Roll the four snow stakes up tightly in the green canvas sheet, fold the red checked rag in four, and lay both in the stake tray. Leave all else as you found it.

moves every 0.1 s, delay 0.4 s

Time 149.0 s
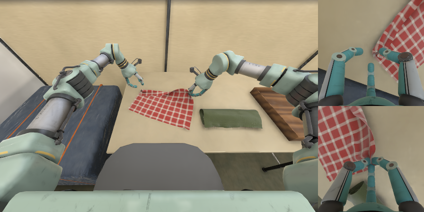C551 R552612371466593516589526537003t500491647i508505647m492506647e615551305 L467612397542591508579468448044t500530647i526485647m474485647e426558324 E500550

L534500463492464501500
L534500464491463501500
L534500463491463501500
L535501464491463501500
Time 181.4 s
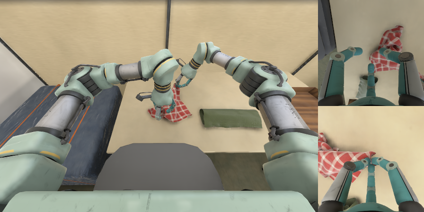C551 R533610389458591505579533552002t500492647i508505647m492505647e586553321 L509602329500600501430499572047t500531646i527484646m472484646e441557326 E500550

L559522527502485500500e565502487
L551523523502488499500e558504486
L539521518
L526517512
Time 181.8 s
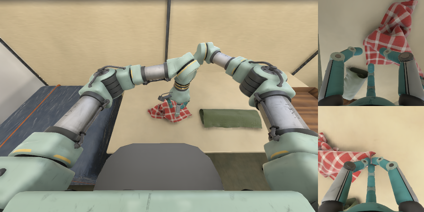C551 R533611389458591505579533552002t500492647i508505647m492505647e586554321 L529608339499600502417499556047t500531646i527484646m472484646e461559325 E500550

L514511506
L506505502
L502501500
hold
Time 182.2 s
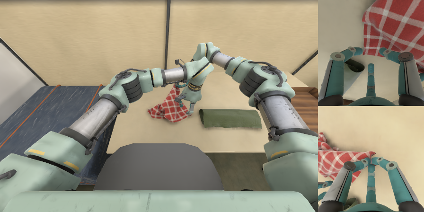C551 R533611389458591505579533552002t500492647i508505647m492505647e586554321 L542615345499600503412498547047t500531646i527484646m472484646e474559322 E500550

hold
hold
L499501498500500500500
L499504498
L498509496499500500500
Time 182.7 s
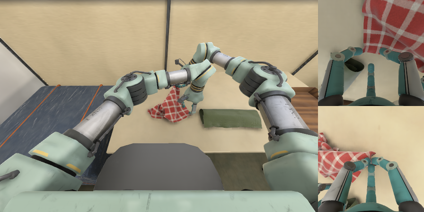C551 R533610389458591505579533552002t500492647i508505647m492505647e586554321 L545617346500600503412498547047t500531646i527484646m472484646e478561321 E500550

L498514495498500500500
L497518494
L497520494498500500500
L497517495498500500500
L497513495
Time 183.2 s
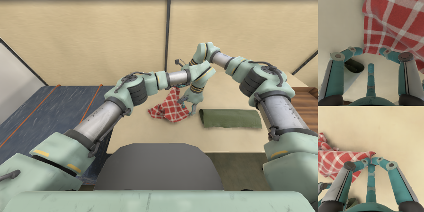C551 R533611389458591505579533552002t500492647i508505647m492505647e586554321 L545618346500600503412498547047t500531646i527484646m472484646e478561320 E500550

hold
hold
hold
L499499499
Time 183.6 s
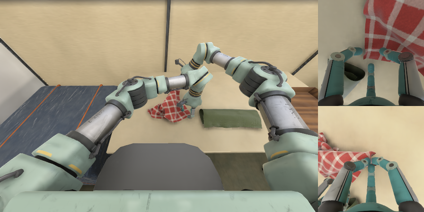C551 R533611389458591505579533552002t500492647i508505647m492505647e586554321 L544624344500600501412499547047t500531646i527484646m472484646e478565320 E500550

hold
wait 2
L499500499
L499501499
L499503499
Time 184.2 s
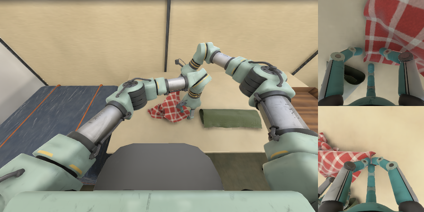C551 R533611389458591505579533552002t500492647i508505647m492505647e586554321 L544626344500600500412500547047t500531646i527484646m472484646e478567320 E500550

L499503499t500496500i497502500m503502500
Lt500495500i496502500m504502500
Lm504502500
Lt500495500i496502500m504502500
L499500498t500496500i496502500m504502500
Lt500496500m504502500
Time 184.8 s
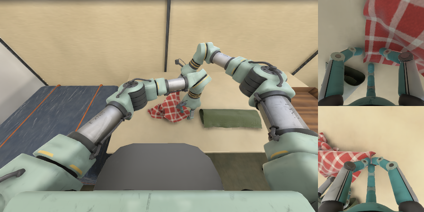C551 R533611389458591505579533552002t500492647i508505647m492505647e586554321 L544627344500600500412500547045t500530646i527485646m473485646e478567320 E500550

L499501498t500496500i496502500m504502500
Lt500496500i496502500m504502500
Lt500496500i496502500m504502500
L499502499t500496500i496502500m504502500
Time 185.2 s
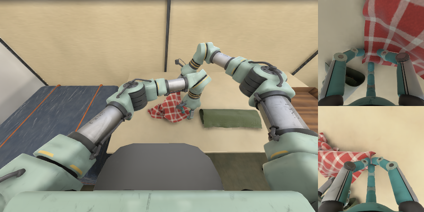C551 R533610389458591505579533552002t500492647i508505647m492505647e586554321 L544627344500600500412500547033t500523646i521487646m479488646e478567320 E500550

Lt500496500i496502500m504502500
Li496502500m504502500
Lt500497500i496502500m504502500
L499501499t500497500i496503500m504502500
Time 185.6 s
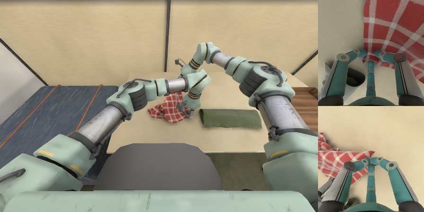C551 R533610389458591505579533552002t500492647i508505647m492505647e586554321 L544627344500600500412500547023t500518646i517490646m483490646e478568320 E500550

Lt500497501m503502500
Lt500497501i497502500m503502500
Lt500497500i496502500m503502500
L499502498t500496500i496502500m504503500
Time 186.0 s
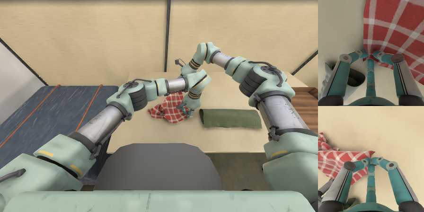C550 R533610389458591505579533552002t500492647i508505647m492505647e586554322 L544627344500600500412500547013t500514646i513492646m488492646e478568320 E500550

Li496503500
Lt500498500i495503500m505503500
L498502498t500501499i499501499m506503499
L498502499m504502499
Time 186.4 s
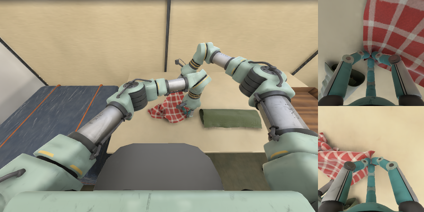C550 R533611389458591505579533552002t500492647i508505647m492505647e586554322 L544627344500600500412500547006t500510646i510494647m491494647e478567320 E500550

L498502499t500493497i491505495m508504495
Lt500487495i484508491m514508491
Lt500484492i479511487m519511487
hold
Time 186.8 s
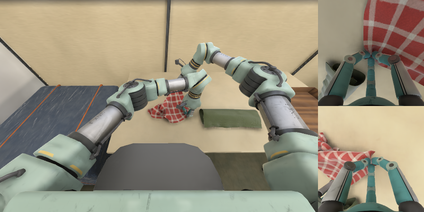C550 R533611389458591505579533552002t500492647i508505647m492505647e586554322 L544627344500600500412500547005t500512647i510495648m492496648e478567320 E500550

Lm518511487
hold
hold
L498502498
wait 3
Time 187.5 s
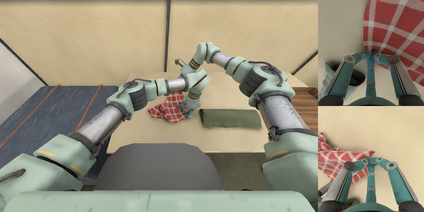C550 R533610389458591505579533552002t500492647i508505647m492505647e586554321 L544627344500600500412500547002t500509646i509495647m493496647e478567320 E500550

hold
hold
hold
L498501499
hold
hold
L498502498
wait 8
L498497498
L497491497
L495482496
L495473495
L495471495
L496475495
L497484496
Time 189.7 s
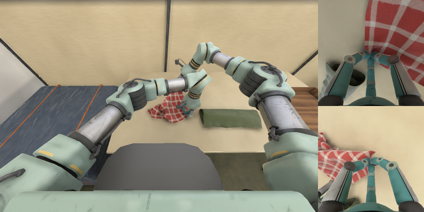C551 R533611389458591505579533552002t500492647i508505647m492505647e586554321 L544626343500600500412500547002t500509646i508495647m493496647e477567320 E500550

hold
hold
hold
hold
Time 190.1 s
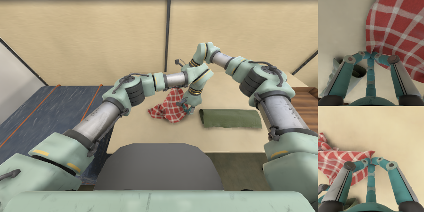C551 R533610389458591505579533552002t500492647i508505647m492505647e586554321 L543618342500600500412500547002t500509646i508495647m493496647e475562321 E500550

hold
R500495497499502500500 L495495497501503500500
R501492495498505500500 L491492494501507499500
R502485492496510500500 L485486490503514498500
R503480489494513500500 L479480486504520497500
R504474486492516500500 L474475482505526497500
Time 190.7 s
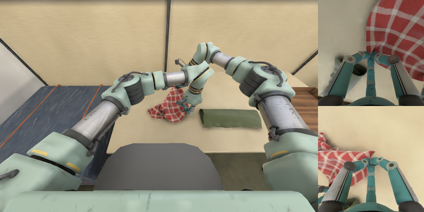C551 R533611389458591505579533552002t500492647i508505647m492505647e586554321 L543618342500600500412500547002t500509646i508495647m493496647e475562321 E500550

R506471484491519500500 L470472480505529496500
R508470482490520499500 L467471480506531496500
R509470480490521499500 L465470481506532496500
R511471478490520499500 L463470484506531496500
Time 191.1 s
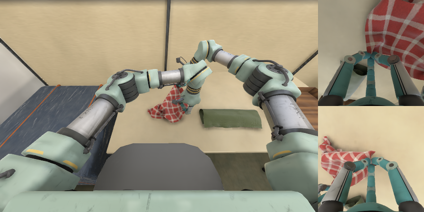C551 R534606387459591505584536541002t500492647i508505647m492505647e589551320 L538613339502600503421500561002t500509646i508495647m493496647e467559324 E500550

R513471476491520500500 L462470488506531496500
R515471474491520500500 L459469490505530497500
R517471472490520500500 L458469492506531497500
R516471469490520500500 L458468493506532496500e447485495
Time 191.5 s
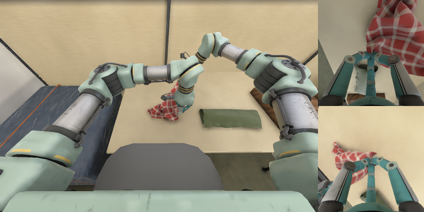C551 R537598383460592504590538522002t500492647i508505647m492505647e594547318 L530606334508599508441498581002t500509646i508495647m493496647e457555326 E500550

R515472467490520500500e524487483 L458467495506532496500e448486493
R513473464490520500500 L461468499506531496500
R511473463490520500500 L464467502506530496500
R509474460490520500500 L466468505506531496500
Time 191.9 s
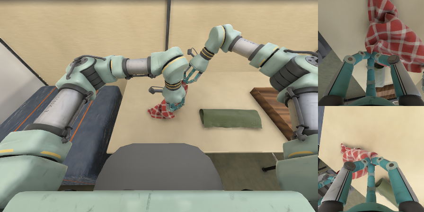C551 R542589374461592504592539496002t500492647i508505647m492505647e603542313 L517596332515598510473494596002t500509646i508495647m493496647e439548326 E500550

R508475458490520499500 L467468506505531496500
R506475458490520499500 L468467507505531497500
R504474459491520499500 L471467506506530496500
R501474460491520500500 L474467505506531496500
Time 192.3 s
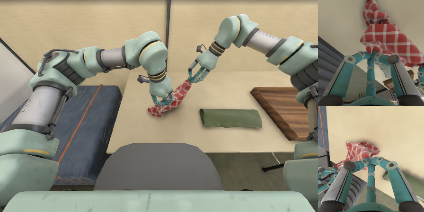C550 R546582365461592503589538477002t500492647i508505647m492505647e609538308 L507587332522597511500489599001t500509646i508495647m493496647e428544324 E500550

R498473461490520500500 L477467504506531496500
R495473461490520500500 L479466503506532496500
R494472461490520500500 L480466502506532496500
R492469462491518500500 L481464499506529496500
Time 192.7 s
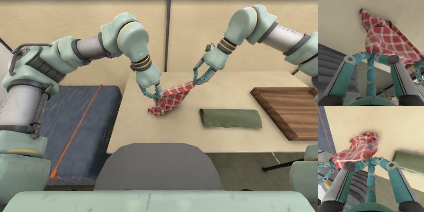C550 R548575354462593502583534455002t500492647i508505647m492505647e616535302 L498578334528596508530483594001t500509646i508495647m494496647e416540321 E500550

R490465463492516500500 L481461494505524497500
R485455463494511500500 L479452484504517497500
R481445461496507500500 L477443475503511498500
R476436460 L474435467
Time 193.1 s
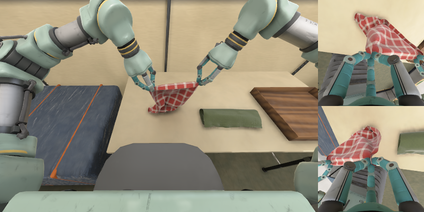C550 R547567342462593500571529436002t500492647i508505647m492505647e620532298 L493569335534594503557476578001t500509646i508495647m493496647e408535317 E500550

R475431459 L473431462
R474432460 L473432461
R476436463 L475436463
R480447469 L480447470
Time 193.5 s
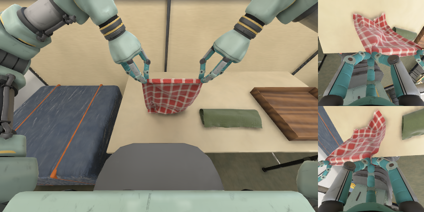C551 R542555332462593499563525426002t500492647i508505647m492505647e620527296 L487555331537593501570471566001t500509646i507495647m493496647e403528313 E500550

R485459476 L485459476
R491474485 L490474485
R496485492
hold
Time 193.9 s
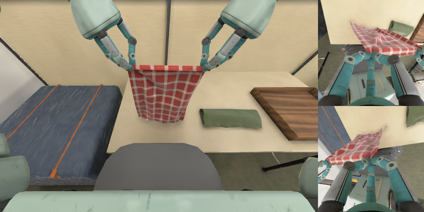C550 R535535321462593500562525426002t500492647i508505647m492505647e615515296 L479535321538593501570471565001t500509646i507495647m493496647e399517306 E500550

hold
hold
hold
hold
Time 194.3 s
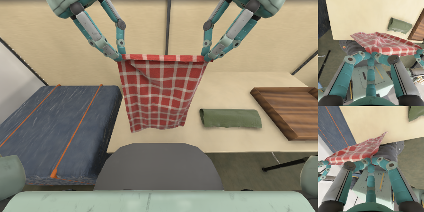C550 R532527316462593499562525426002t500492647i508505647m492505647e611509296 L476527316538593501571471565001t500509646i507495647m493496647e398511302 E500550

hold
hold
hold
hold
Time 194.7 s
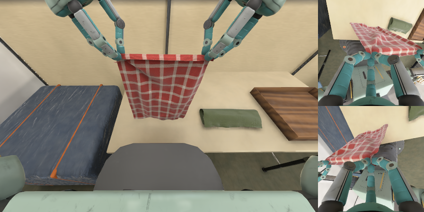C550 R532527316462593499562525426002t500492647i508505647m492505647e611508296 L476527316537593501571471565001t500509646i507495647m493496647e397510301 E500550

hold
hold
hold
hold
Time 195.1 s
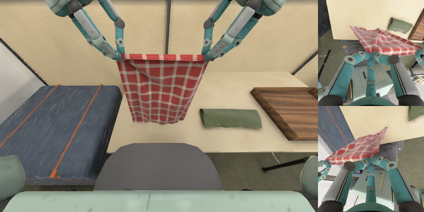C550 R532527316462593499562525426002t500492647i508505647m492505647e611508296 L476527316537593501571471565001t500509646i507495647m493496647e397510301 E500550

hold
hold
hold
hold
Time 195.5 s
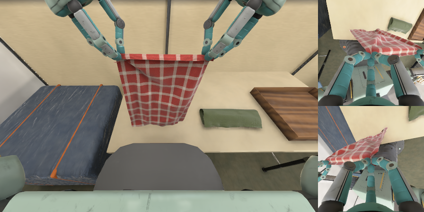C550 R532527316462593499562525426002t500492647i508505647m492505647e611508296 L476527316537593501571471565001t500509646i507495647m493496647e397510301 E500550

hold
hold
hold
hold
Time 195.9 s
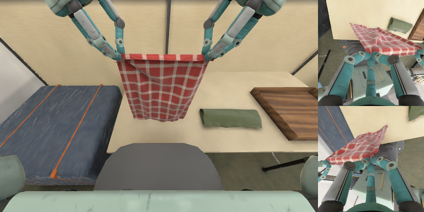C550 R532527316462593499562525426002t500492647i508505647m492505647e611508296 L476527316537593501571471565001t500509646i507495647m493496647e397510301 E500550

hold
hold
hold
hold
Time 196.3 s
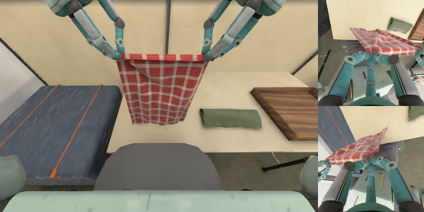C550 R532527316462593499562525426002t500492647i508505647m492505647e611508296 L476527316537593501571471565001t500509646i507495647m493496647e397510301 E500550

hold
hold
hold
hold
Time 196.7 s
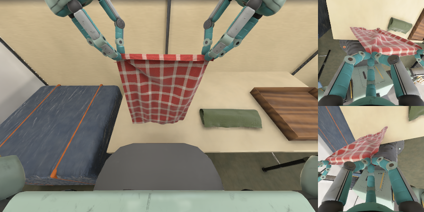C550 R532527316462593499562525426002t500492647i508505647m492505647e611508296 L476527316537593501571471565001t500509646i507495647m493496647e397510301 E500550

hold
hold
hold
hold
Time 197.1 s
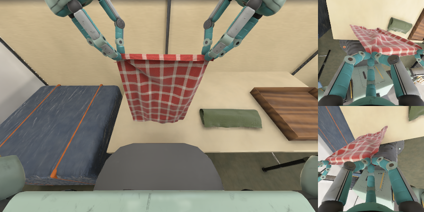C550 R532527316462593499562525426002t500492647i508505647m492505647e611508296 L476527316537593501571471565001t500509646i507495647m493496647e397510301 E500550

hold
hold
R499502493499502500500 L501502492
R499505485498505500500 L501505485
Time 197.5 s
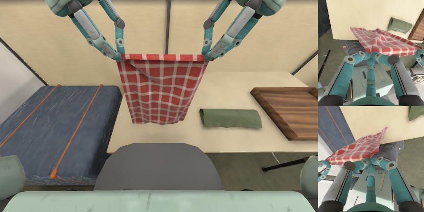C550 R532527316462593499562525426002t500492647i508505647m492505647e611508296 L476527316537593501571471565001t500509646i507495647m493496647e397510301 E500550

R498511476496510500500 L502511476
R498516473496513500500 L502517473
R498523486497512500500 L502523485501500500500
R499527505498509500500 L502527505502500500500
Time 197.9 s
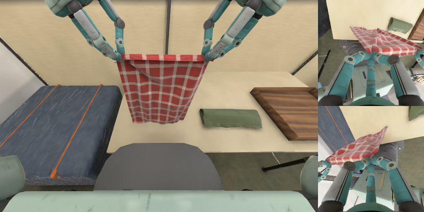C550 R532527315462593499561524424002t500492647i508505647m492505647e611508295 L476527315537593501571471565001t500509646i507495647m493496647e397511301 E500550

R499530526500505500500 L501530525503500500500
R499531540502503500500 L500531540503500500500
R499532548503501500500 L500532548504501500500
R500533551504501500500 L500533552504500500500
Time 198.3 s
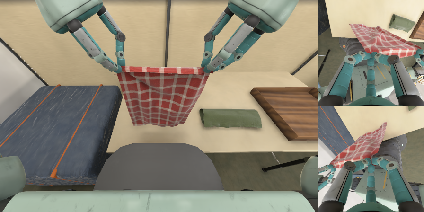C550 R532533310462593501551522417002t500492647i508505647m492505647e614512296 L477533310537593502571470564001t500509646i507495647m493496647e395514302 E500550

R500533553504500500500 L500533553505500500500
R500534554505500499500 L500534553505500500500
R500534554505500499500 L499534554505500501500
R500534554505500499500 L499534554505500501500
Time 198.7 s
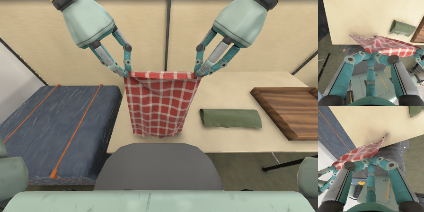C550 R531542320462593502549522416002t500492647i508505647m492505647e614516298 L477542321537593504571469563001t500509646i507495647m493496647e395519304 E500550

R500534554505500500500 L499534554505500500500
R501534554505500500500 L500534554505500500500
R500535554505500500500 L500535554505500500500
R500535554505501500500 L499535554
